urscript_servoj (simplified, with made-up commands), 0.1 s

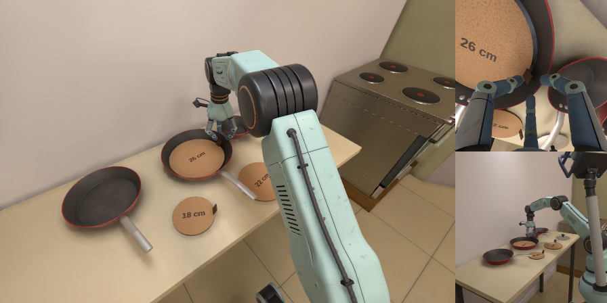R joints 18 36 64 4 70 68, 572 -180 61, 1 0 -100, 6 -100 0, 36, tips 0 -24 147, 23 13 147, -25 13 147. Torso joints 166. Base. Camera 47 162 571, 59 -42 -69, -58 -81 0
servoj([0.3074, 0.6196, 1.1126, 0.0655, 1.2201, 1.1897])
rq_move(190)
set_thumb([0.000, -0.024, 0.147])
set_index([0.023, 0.013, 0.147])
set_middle([-0.025, 0.013, 0.147])
set_torso([0.166])
set_base([0.000, 0.000, 0.0000])

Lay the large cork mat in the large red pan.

servoj([0.3127, 0.6201, 1.0937, 0.0660, 1.2401, 1.1860])
rq_move(194)
set_index([0.021, 0.013, 0.147])
set_middle([-0.022, 0.013, 0.147])
set_base([0.000, 0.000, 0.0001])
